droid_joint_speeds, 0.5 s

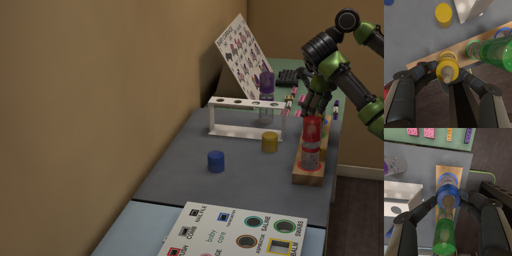R joints 9 -15 140 14 -86 164, 388 -238 152, 0 3 -100, -98 -20 0, 36, tips 0 -27 145, 12 26 146, -12 26 146. L joints -32 1 123 39 -106 110, 383 -41 151, 16 -5 -99, -44 -90 -2, 36, tips 0 27 145, 12 -27 146, -12 -27 146. Torso joints 643. Base. Camera 285 1402 831, 28 -85 -45, -96 -29 -5

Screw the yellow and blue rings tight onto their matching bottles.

[0.22, 0.23, -0.21, 0.85, -0.74, -1.28, 0.83, 0.000, 0.000, 0.000, 0.000, 0.000, 0.000, 0.000, 0.000, 0.000, -0.39, -0.09, 0.08, -1.27, 0.63, 1.77, 0.83, 0.000, 0.000, 0.000, 0.000, 0.000, 0.000, 0.000, 0.000, 0.000, 0.001, 0.000, 0.000, 0.000]
